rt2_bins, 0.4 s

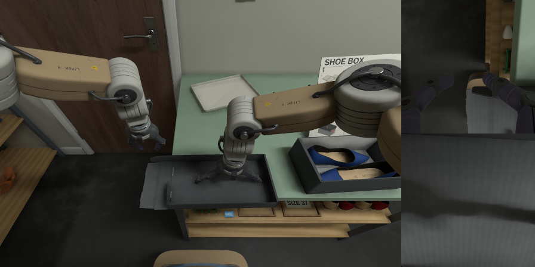R 366 -91 795, 0 -1 -100, 2 -100 1, 126, tips 0 -102 126, 0 102 128. L 470 181 853, 17 7 -98, 2 -100 -7, 36, tips 0 26 146, 0 -26 146. Base. Head 0 50. Camera 98 1 1375, 64 0 -77, 0 -100 0

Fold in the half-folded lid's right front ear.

0 128 128 128 128 128 128 0 128 128 128 128 128 128 76 106 119 128 128 128 183 128 128 128 128 128 128 128 128 128 128 128
